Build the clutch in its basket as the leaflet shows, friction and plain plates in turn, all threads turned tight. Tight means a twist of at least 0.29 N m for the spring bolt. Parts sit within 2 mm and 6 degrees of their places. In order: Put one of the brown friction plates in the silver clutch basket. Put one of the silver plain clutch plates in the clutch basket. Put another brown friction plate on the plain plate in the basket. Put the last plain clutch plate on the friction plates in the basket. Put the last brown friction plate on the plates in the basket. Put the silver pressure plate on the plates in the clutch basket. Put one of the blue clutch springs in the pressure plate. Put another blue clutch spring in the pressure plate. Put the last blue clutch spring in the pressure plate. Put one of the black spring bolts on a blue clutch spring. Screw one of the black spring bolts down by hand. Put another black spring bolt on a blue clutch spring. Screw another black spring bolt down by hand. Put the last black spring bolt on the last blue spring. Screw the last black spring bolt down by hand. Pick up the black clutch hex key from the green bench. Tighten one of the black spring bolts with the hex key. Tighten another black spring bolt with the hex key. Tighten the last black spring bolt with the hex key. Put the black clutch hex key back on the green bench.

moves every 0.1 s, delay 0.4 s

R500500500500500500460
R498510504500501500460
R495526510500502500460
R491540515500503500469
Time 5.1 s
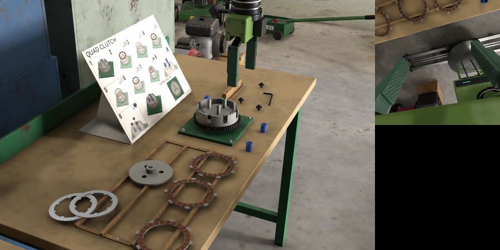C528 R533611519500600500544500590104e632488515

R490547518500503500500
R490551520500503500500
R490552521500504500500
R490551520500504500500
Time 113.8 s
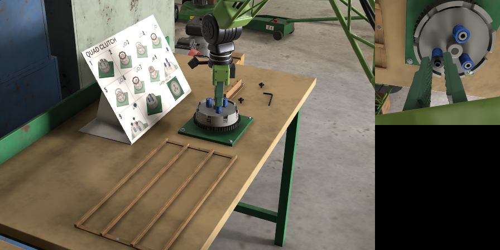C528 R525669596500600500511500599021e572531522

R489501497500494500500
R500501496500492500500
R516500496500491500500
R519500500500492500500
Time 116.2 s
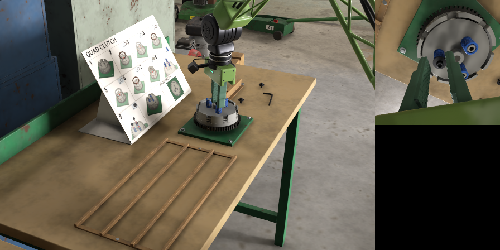C528 R527669597499600500457499590025e574530522

R497500490500492500500
R510500500500492500500
R518501510500492500500
R515501513499492500500
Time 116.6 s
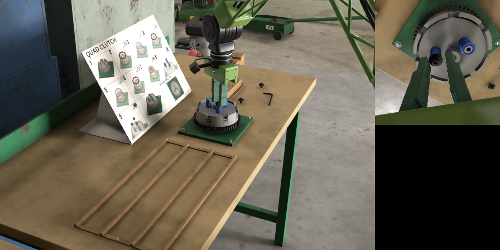C528 R524669596500600500447500585025e572531522

R503500510499492500500
R490500499500492499500
R484500487500492499500
R488500485500492500500
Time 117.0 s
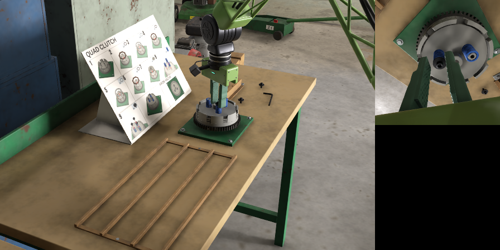C528 R527669597499600501436499577025e573531522

R500500490500492501500
R511500502500492501500
R515500515500492500500
R510500517500492499500
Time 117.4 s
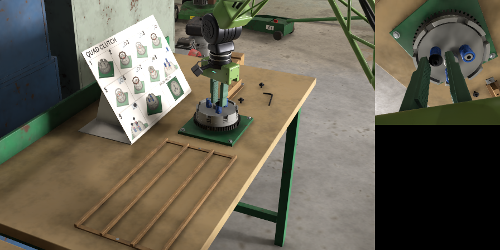C528 R524669595500600500427501568024e571531521

R500500511500492499500
R491500496500492500500
R487501484500492500500
R492500482500492500500
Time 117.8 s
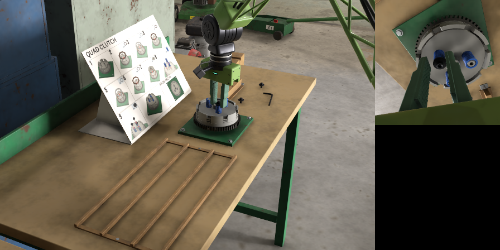C528 R527669597500600500419500559025e573531523

R501501489500492500500
R510500505500492501500
R511500519500492501500
R506500519500492500500
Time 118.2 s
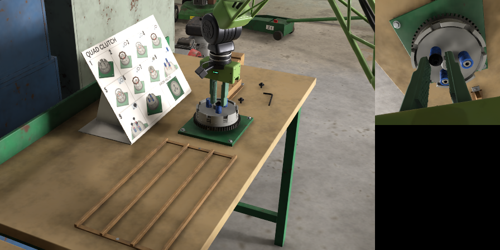C528 R525669596500600500413500550025e571531522

R497500510500492500500
R492500494500492500500
R491500481500492500500
R496500486
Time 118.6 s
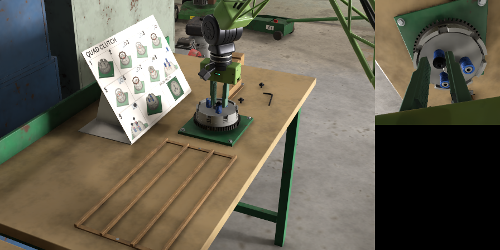C528 R526669597499600500408500539025e573531522

R503500501
R504500507500500500500
R502500503
hold
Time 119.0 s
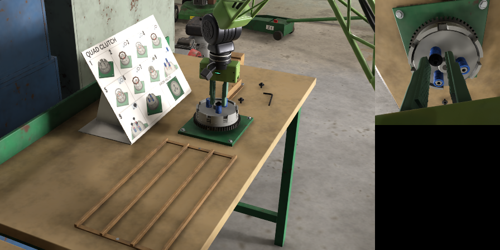C528 R524669595500600500404500526025e571530521

hold
R501500494
R502500490
R504500502
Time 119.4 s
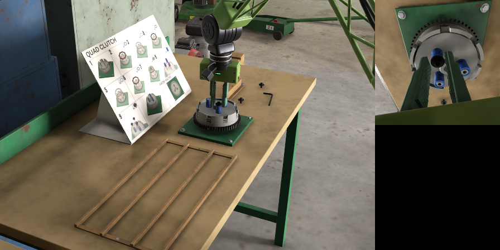C528 R525669596500600500403500526024e572531522

R506500517
R502500518
R496500508
R492500491
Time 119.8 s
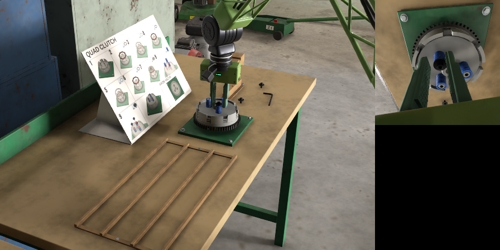C528 R525670594500600500403500526025e572530521

R493500479
R498500481
R505500493
R509500510
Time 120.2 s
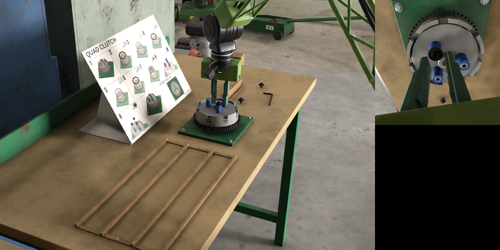C528 R526670599500600500403500526024e572532524

R507500521
R502501519
R495501508
R492500490
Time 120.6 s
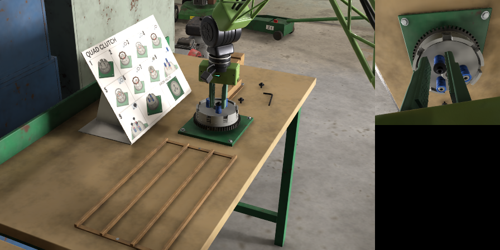C528 R525670593500600500403500526024e572530520

R493500479
R498500481
R505500493
R509500510
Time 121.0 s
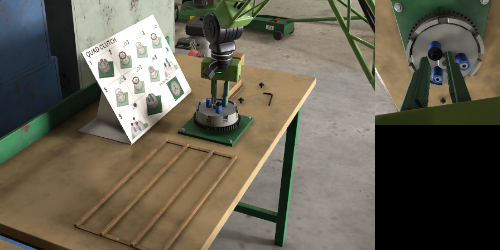C528 R525670599500600500403500526025e572532523

R507500521
R502501519
R495500508
R491500490
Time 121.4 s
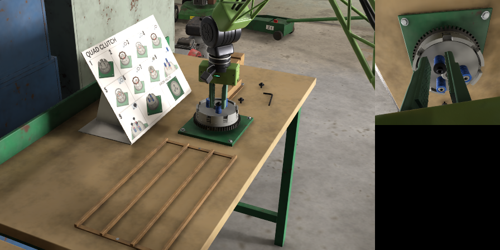C528 R525670593500600500403500526025e572530521

R493499480
R497499487
R503501502500500500475
R504501506
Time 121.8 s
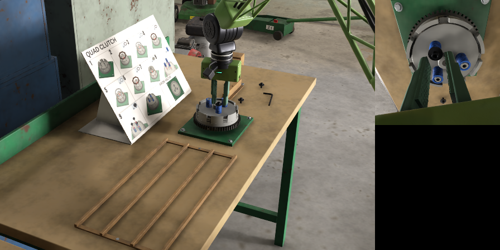C528 R526670599500600500404500526024e572532524

hold
hold
R500500502500503500500
R500500502500517500500
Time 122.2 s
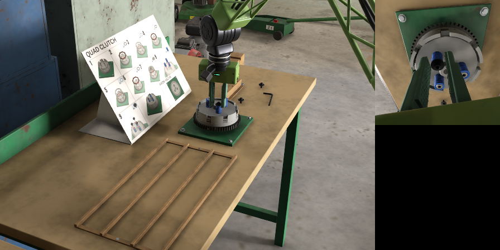C528 R525670595500600500403500526022e571531521

R500500502501532500500
R501500502501540500500
R501500502500542500500
R501500502500543500500
